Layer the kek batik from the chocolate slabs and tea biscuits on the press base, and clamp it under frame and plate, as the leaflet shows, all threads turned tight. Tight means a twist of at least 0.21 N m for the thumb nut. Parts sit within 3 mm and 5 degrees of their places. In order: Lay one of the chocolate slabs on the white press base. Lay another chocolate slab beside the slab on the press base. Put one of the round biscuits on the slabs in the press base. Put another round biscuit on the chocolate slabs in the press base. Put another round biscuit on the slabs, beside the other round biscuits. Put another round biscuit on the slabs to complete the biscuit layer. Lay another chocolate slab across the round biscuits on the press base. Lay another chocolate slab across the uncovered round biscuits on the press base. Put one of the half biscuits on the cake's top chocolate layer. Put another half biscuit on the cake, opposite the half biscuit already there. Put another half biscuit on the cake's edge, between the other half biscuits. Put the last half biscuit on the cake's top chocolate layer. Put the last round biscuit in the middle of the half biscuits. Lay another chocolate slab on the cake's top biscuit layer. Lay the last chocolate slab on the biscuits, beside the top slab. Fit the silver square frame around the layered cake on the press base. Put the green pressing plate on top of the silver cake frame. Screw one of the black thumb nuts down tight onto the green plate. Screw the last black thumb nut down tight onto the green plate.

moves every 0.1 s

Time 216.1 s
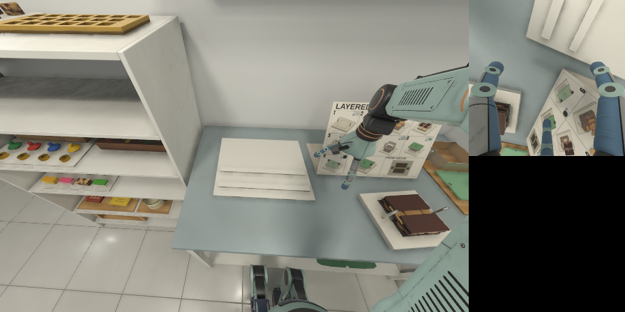C550 R596611331500600500520500598142t500418647i571541647m429541646e564514259

B501476500
B501473500
B501472500
B502470499
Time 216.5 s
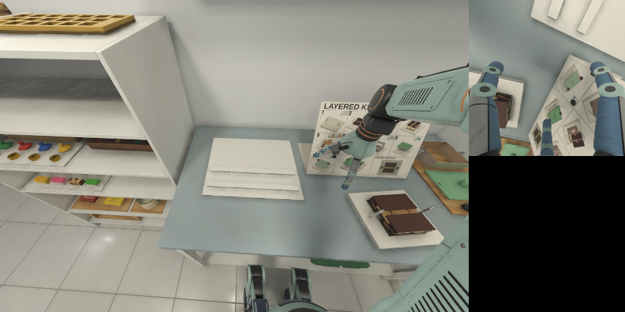C550 R596611331500600500520500598142t500418647i571541647m429541646e564514259

B502469499
B502468500
B502466500
B502465500
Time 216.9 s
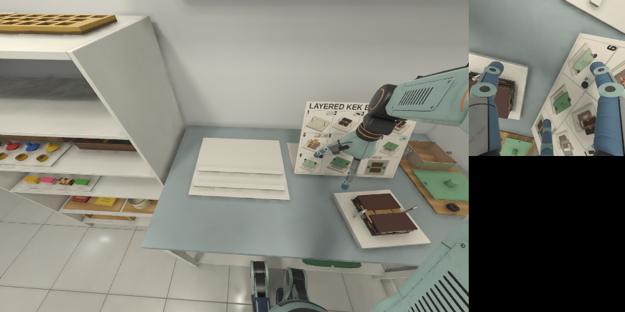C550 R596611331500600500520500598142t500418647i571541647m429541646e564514259

B502464500
B502463500
B502462500
B502461500
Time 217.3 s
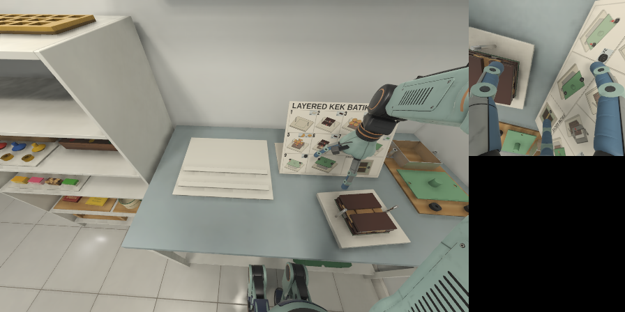C550 R596611331500600500520500598142t500418647i571541647m429541646e566514259

B502461500
B502460500
B502460500
B502459499
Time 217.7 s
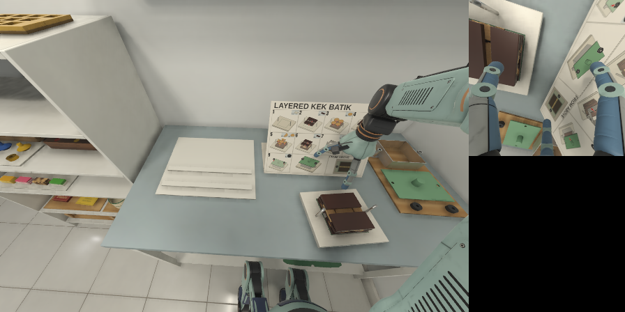C550 R596611331500600500520500598142t500418647i571541647m429541646e564514259

B502459499
B502460500
B502460500
B502460500
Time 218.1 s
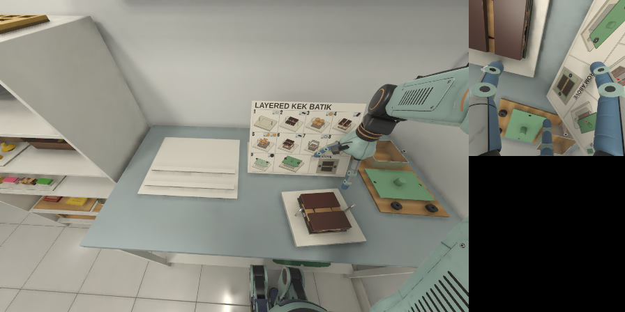C550 R596611331500600500520500598142t500418647i571541647m429541646e566514259

B502460500
B502460500
B502461500
B502461500
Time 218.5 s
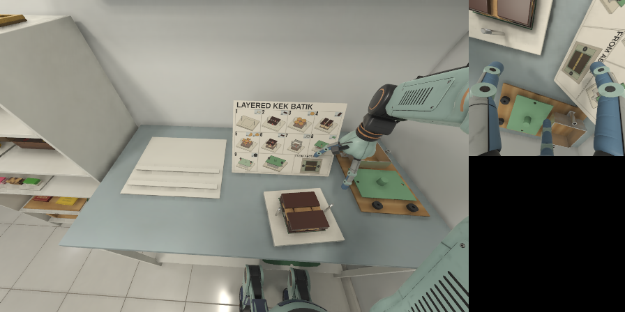C550 R596611331500600500520500598142t500418647i571541647m429541646e564514259

B502462500
B502463499
B502465499
B502466500
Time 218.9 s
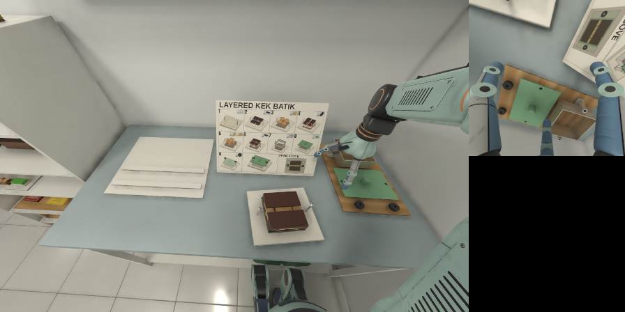C550 R596611331500600500520500598142t500418647i571541647m429541646e564514259

B502467500
B502467500
B502469500
B501471500
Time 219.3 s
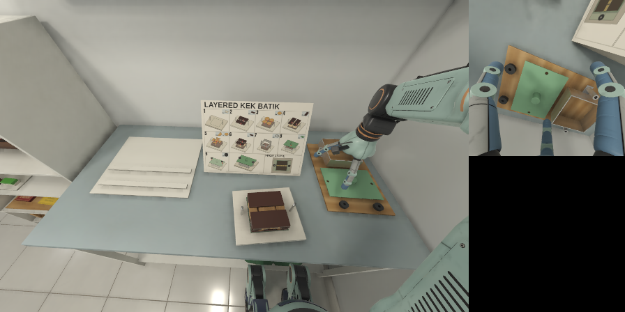C550 R596611331500600500520500598142t500418647i571541647m429541646e564514259

B501473500
B501474500
B501476500
B501477500
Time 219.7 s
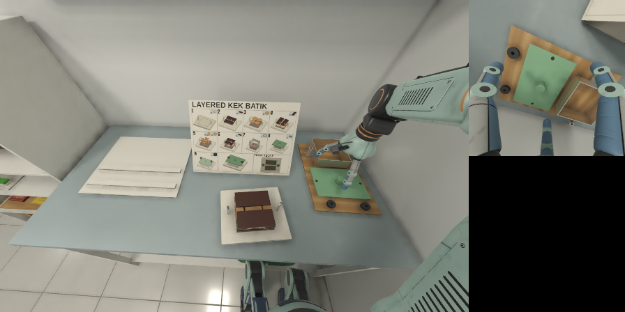C550 R596611331500600500520500598142t500418647i571541647m429541646e565514259

B501480500
B501482500
B501484500
B501486500
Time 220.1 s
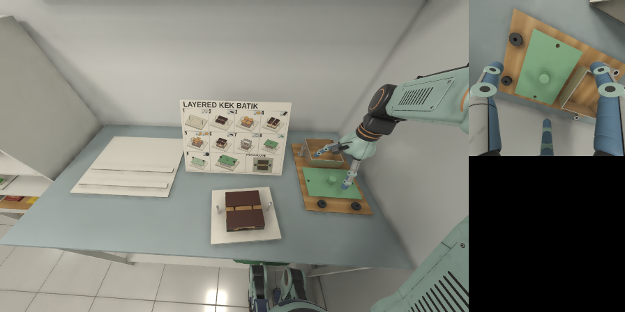C550 R596611331500600500520500598142t500418647i571541647m429541646e564514259

B501488500
B501490500
B501492500
B500494500
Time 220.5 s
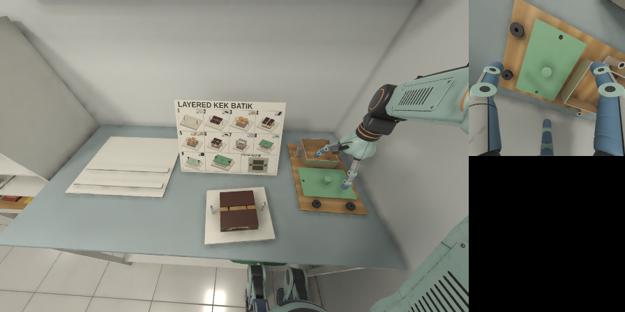C550 R596611331500600500520500598142t500418647i571541647m429541646e564514259

hold
hold
hold
hold
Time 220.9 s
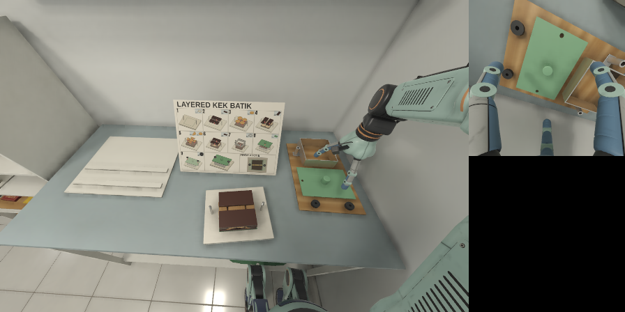C550 R596611331500600500520500598142t500418647i571541647m429541646e564514259

hold
R501494515500499500500
R501488533500498500500
R502492548500497500500
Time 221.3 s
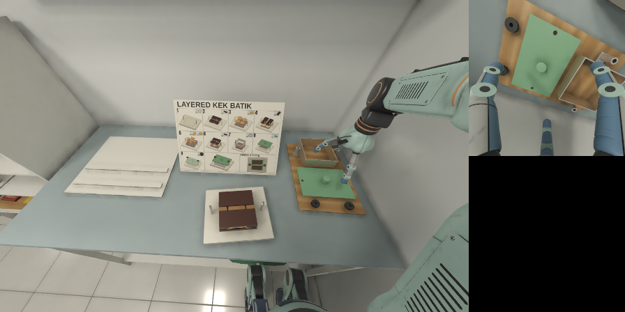C550 R596608338500600500518500598142t500418647i571541647m429541646e565516264

R503498557500495500500
R503502560500494501500
R502507559501495501500
R502520548501496500500
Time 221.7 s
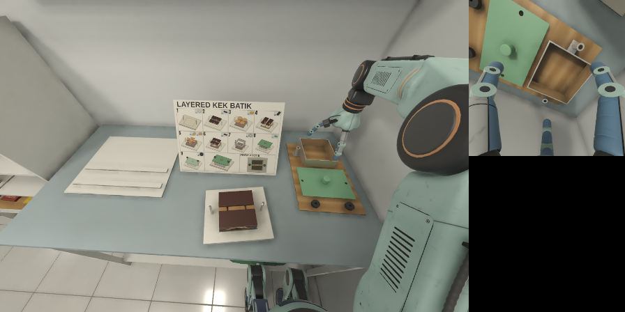C550 R597609363500600499511501599142t500418647i571541647m429541646e570531283

R501531534501496500500
R501533518
R500528506
R500515501
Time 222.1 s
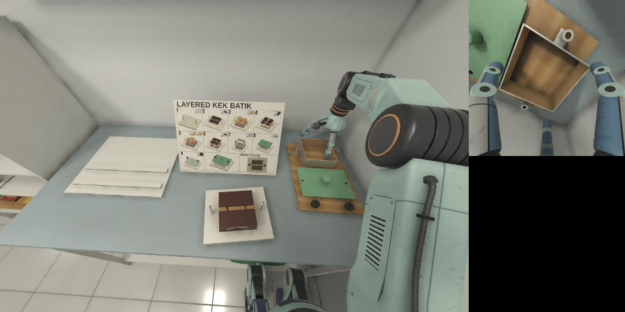C550 R598620372499600499508501600142t500418647i571541647m429541646e573542292

R500505500
hold
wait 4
Rt500499499i501501499m499501499
Rt500491495i508504496m492504496
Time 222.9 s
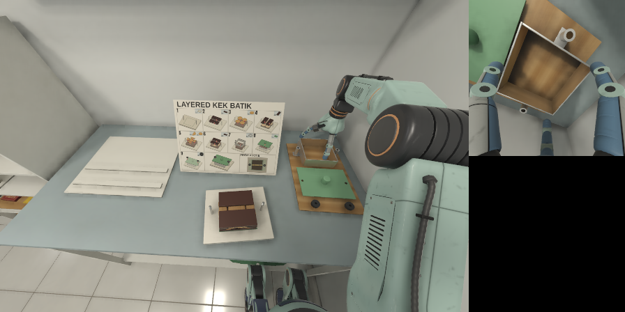C550 R598623372500600500508500600142t500418647i571541647m429541646e573542292

Rt500482488i516509489m483509489
Rt500477484i521512485m479512485
Rt500483486i517510486m483510486
Rt500491491
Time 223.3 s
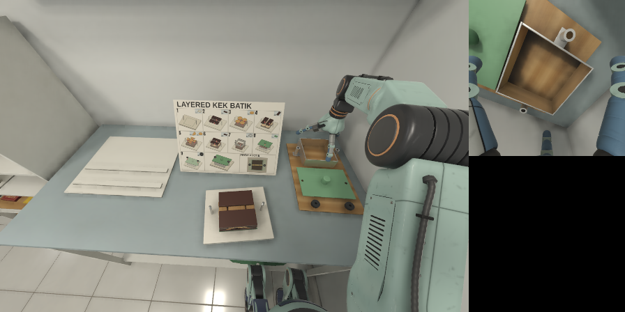C550 R598622372500600500508500600142t500394631i591553633m408553633e573542292

hold
hold
hold
R499509499t500506505i489494508m511494508
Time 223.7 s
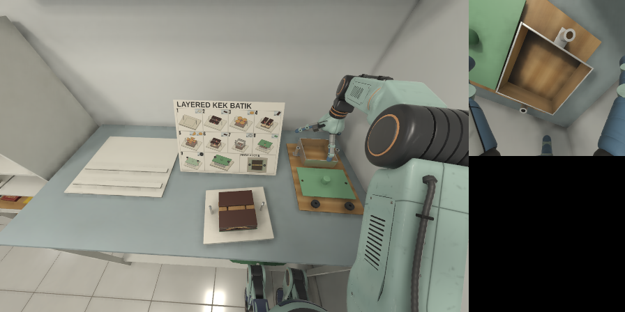C550 R598623372500600500508500600142t500392628i595555629m405555629e573542292

R498517499
R499518499t500505505m509495506
R500514499t500504504i498499501m502499501
R500509499t500504504i499499501m501499501
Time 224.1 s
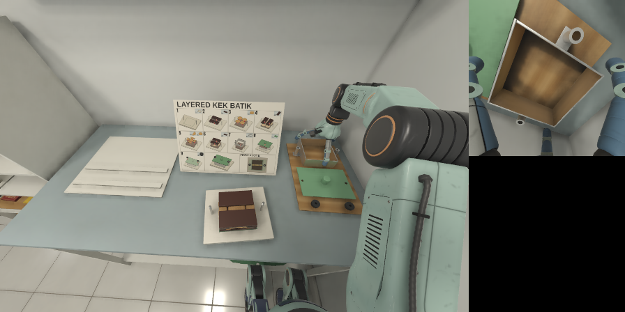C550 R597630372499600500508500600142t500399634i585549636m415549636e573543293

Rt500502501i497498502m503498502
Rt500503502i499499500m501499500
hold
Rt500505504i496498503m503498503
Ri497498503m502499503
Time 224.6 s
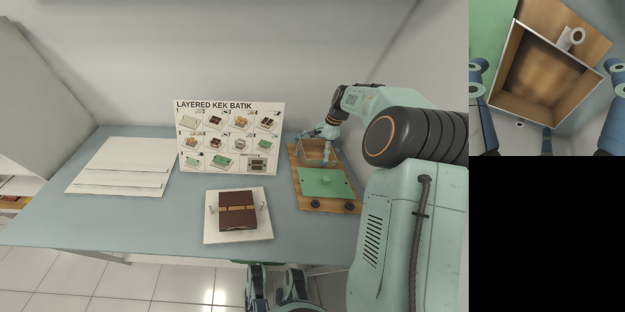C550 R597630372500600500508500600142t500403637i583548637m417548637e573543293

Rt500505504m503499503
Rt500505504i497498503m505497504
Rt500505503i496498503m506497504
Rt500505503i496498503m505497504
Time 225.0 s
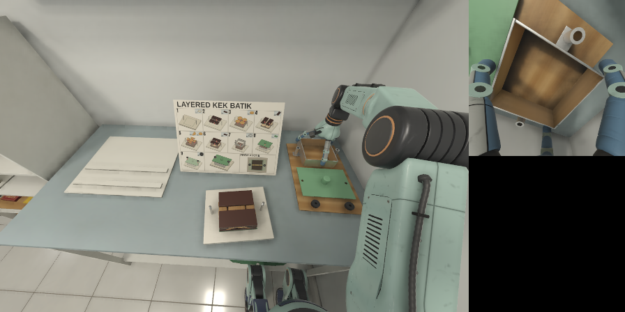C550 R597630372500600500508500600142t500410642i579545641m422545642e573543293

Rt500504502i495497503m505497503
Rt500503502i496498503m501499501
Rt500501500i499500500
Rt500504501i492496503m510495504
Rt500510503i484491506m519489507
Rt500515505i478487508m525486508
Ri478488508
Ri478489507
hold
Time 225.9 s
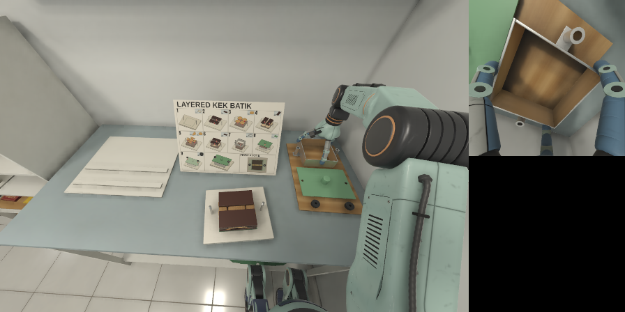C550 R597630372499600500508500600142t500415644i575542644m426542644e573543293

hold
hold
R500490501
R500478501
R500462500
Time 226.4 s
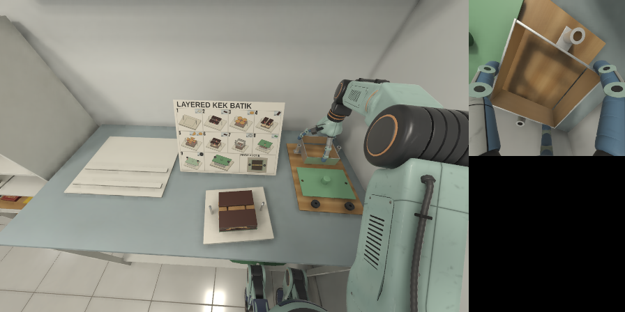C550 R597624372499600500508500600142t500415645i575542644m426542644e573542292

R499450497
R493449484500499500500
R485457468500498500500m524489507
R477473452500498500500
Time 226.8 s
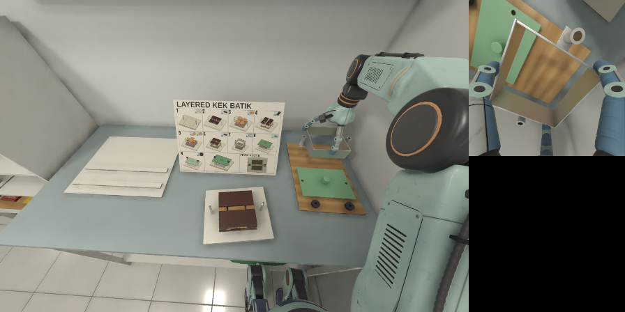C550 R593605363500600501506499600142t500416645i575542644m426542644e569531283

R473490443499498500500
R472498440499498500500
R470499439499498500500
R466499441499498500500
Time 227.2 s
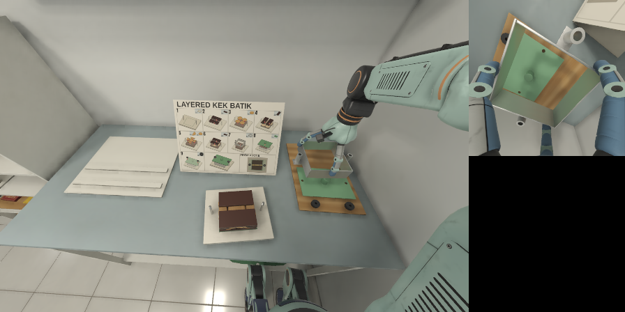C550 R582604340500600501503499600142t500416645i575542644m426542644e561514260

R462499444499498500500
R456499450498497501500
R450499455498497501500
R444499463
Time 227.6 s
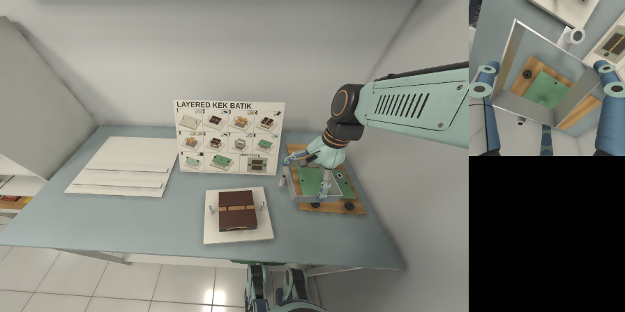C550 R561604316500600501499499600142t500416645i575542644m426542644e555507239

R440499470499498500500
R435499478499497501500i477491507m524490507
R433499484
R433500489499498501500
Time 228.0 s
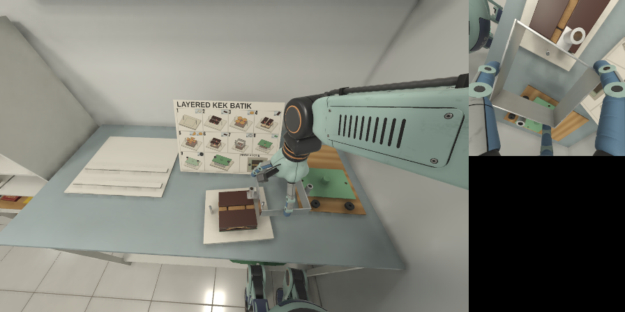C550 R537604308501600501497499600142t500416645i575542644m426542644e556506232

R432500491499498501500
R434501493499498501500
R440504493499498502500
R457511495
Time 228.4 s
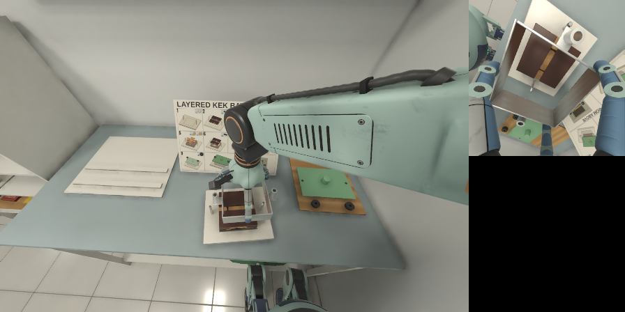C550 R507605304501600500493500600142t500416645i575542644m426542644e554507239

R475516497500499501500
R489512499
hold
R499500501
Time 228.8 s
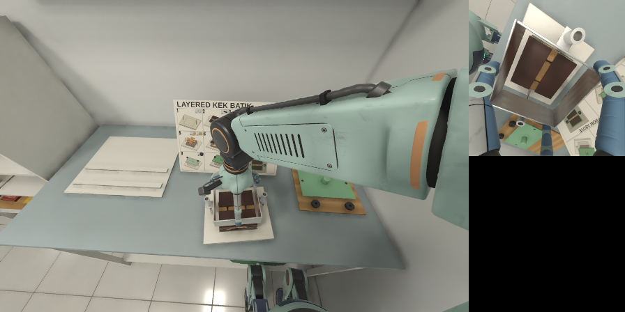C550 R503609303500600500493500600142t500416645i575542644m426542644e551508243

hold
hold
hold
hold
R501500499500500501500i477491507m525491507
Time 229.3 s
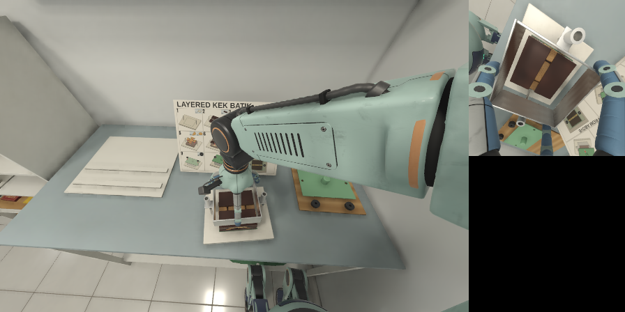C550 R503609304500600500493500600142t500416645i575542644m426542644e551508244

R503500498
R504501498500501501500
R503503499
R501504500
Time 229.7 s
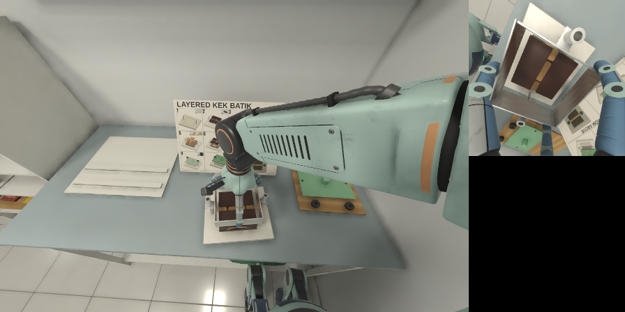C550 R504610303499600500494500600142t500416645i575542644m426543644e552508243

R500504500
R500505500
R500505500
R500505500
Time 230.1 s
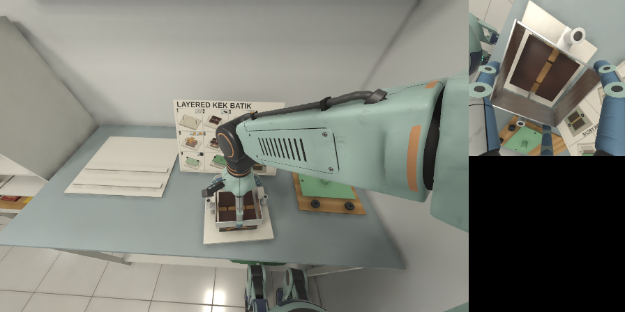C550 R504613303499600500494500600142t500416645i575542644m426543644e551508244

R500505500t501512504i476492507
R500505500
R500505500
R500505500
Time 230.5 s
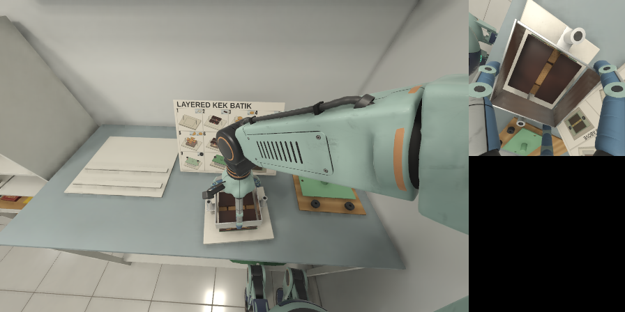C550 R504615303499600500494500600142t500416645i575543644m426543644e550508245

R500505500
R500506500
R500508500
R499499500
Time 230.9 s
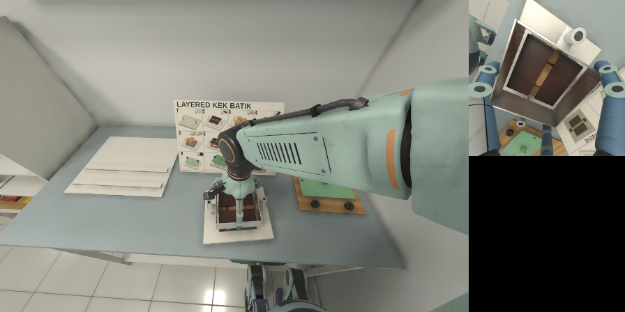C550 R504617303498600500494500600142t500416645i575543644m426543644e550508246

R499494500500500500500
R500495500
hold
hold
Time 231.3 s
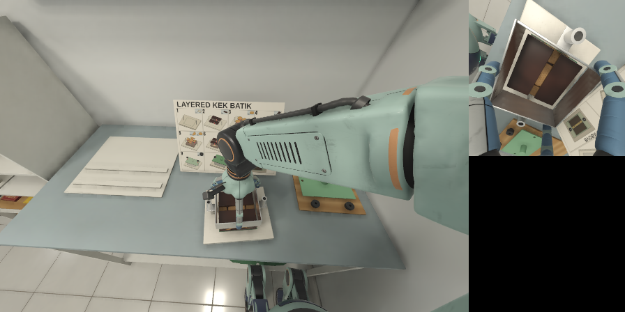C550 R504616303498600500493500600142t500416645i575543644m426543644e550508245

hold
R500498500500500499500
R500497500
Rt501511503i475492507
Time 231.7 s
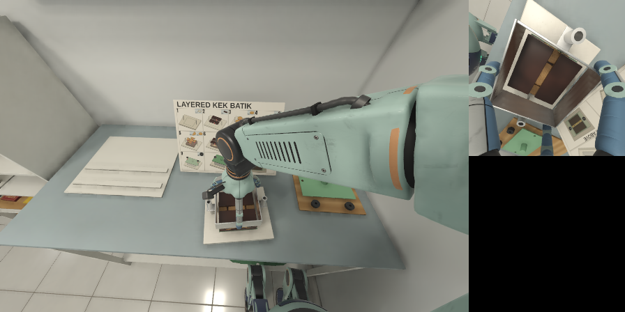C550 R504615303499600500493500600142t500416645i575543644m426543644e550508245

hold
R500499500t501511503
Rt501511503
Rt501511503
Rt501511503
Rt501511503
Rt501511503
Rt501511504
Rt501511504
Rt501511504m525491507
Rt501511503
R501500500t501510503
R501502500t502510503
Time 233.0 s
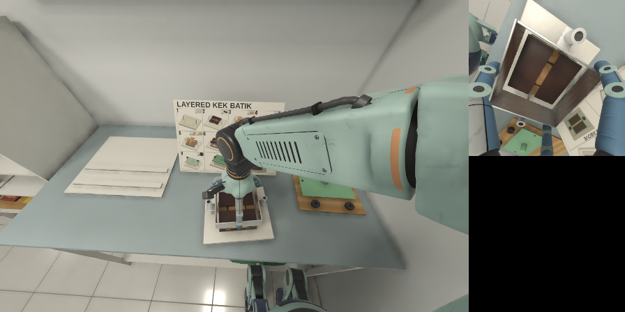C550 R504615303499600500493500600142t500417645i575543644m426543644e550508245

R500504499t502510503
R500505499t502510503
R500505500t502510503
R500505500t502510503
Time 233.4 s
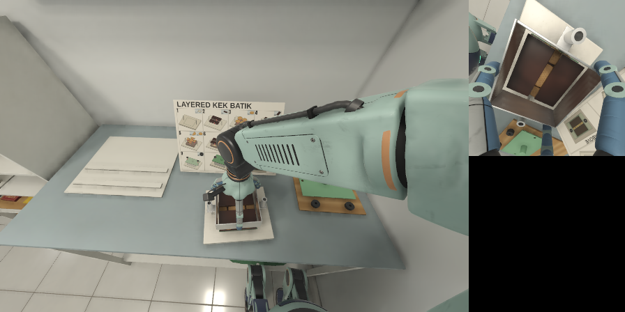C550 R504617303499600500493500600142t500416645i575543644m426543644e550509246

R500505500t502510503
R501505500t502510503
R501505500t502510503i474492507
R500505500t502510503
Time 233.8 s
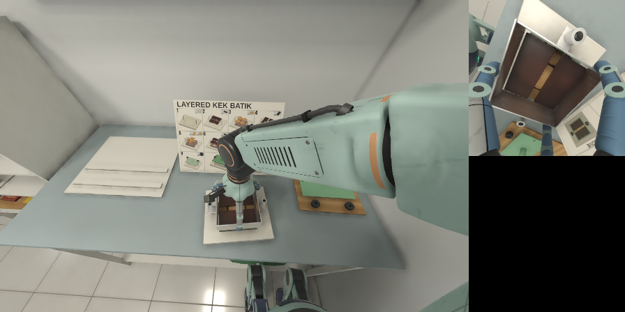C550 R504620303499600500493500600142t500416645i575543644m426543644e549509247

R500505500t502510503
R500505500t502510503
R500505500t502510503
R500505500t502510503
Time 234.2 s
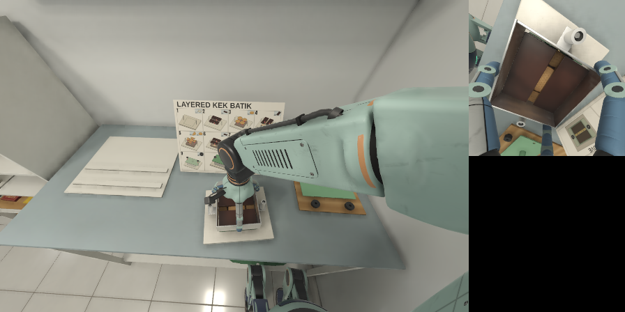C550 R504622303499600500493500600142t500417645i575543644m426543644e548509248

R500505500t502510503
R500505500t502510503
R500505500t502510503
R500505500t502510503
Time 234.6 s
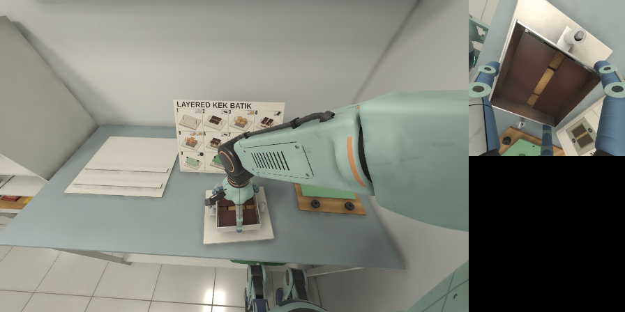C550 R504625303499600500493500600142t500416645i575543644m426543644e547510249

R500505500t502510503
R500505500t502510503
R500505500t502510503
R500505500t502510503
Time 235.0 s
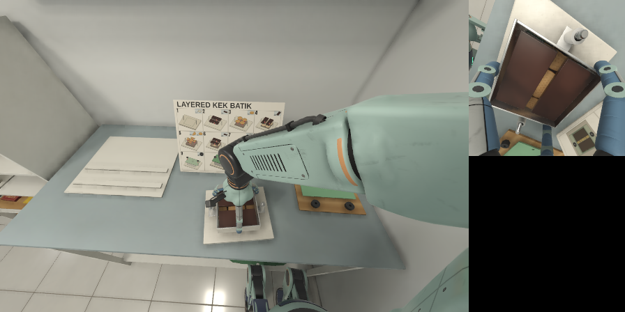C550 R504627303499600500493500600142t500416645i575543644m426543644e546510251

Rt502510503i474493507
Rt502510503
Rt502509503
R500501500t502509503
R500499500500500500500t502509503
